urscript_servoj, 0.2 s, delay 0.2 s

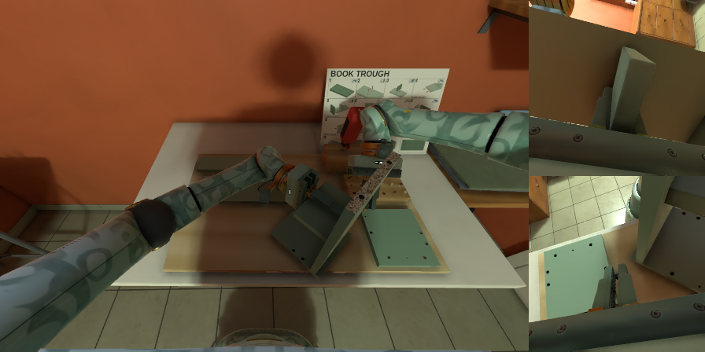R joints 94 39 -108 76 -106 127 -5, 422 -263 121, -67 5 -74, 8 100 0, 6. L joints 58 0 -67 60 -73 98 -34, 357 -150 183, -71 -70 1, 0 -2 -100, 15. Torso joints 324. Base. Head 0 50. Camera 149 0 555, 64 0 -77, 0 -100 0
servoj([1.6375, 0.6727, -1.8884, 1.3253, -1.8518, 2.2213, -0.0952]) # right
rq_move(241) # right
servoj([1.0202, -0.0012, -1.1744, 1.0555, -1.2748, 1.7140, -0.5917]) # left
rq_move(221) # left
set_torso([0.324])
set_base([0.000, 0.000, 0.0000])
set_head([0.0026, 0.8722])

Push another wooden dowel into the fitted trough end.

servoj([1.5385, 0.7342, -1.7336, 1.3192, -1.7519, 2.1154, 0.2161]) # right
rq_move(255) # right
servoj([1.0163, -0.0025, -1.1712, 1.0534, -1.2695, 1.7185, -0.6032]) # left
rq_move(255) # left
